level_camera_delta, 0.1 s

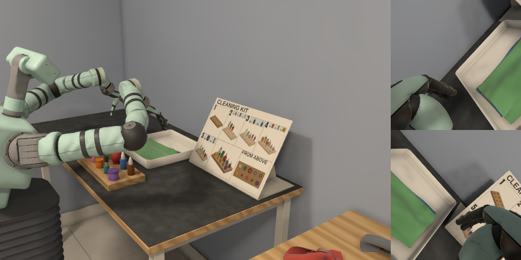R -168 491 1474, 0 100 -1, 81 1 58, 81, tips 13 -11 103, 18 89 104, 4 90 105. L -337 491 1713, 0 100 -1, -81 0 -58, 81, tips 13 10 103, 18 -87 105, 3 -90 106. Base. Camera 1461, 0 32 95, 100 0 0

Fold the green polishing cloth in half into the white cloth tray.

R494494492501500500499t500500500i500499500m500500500 L490494497500500500500t500500501i500498500m500500500
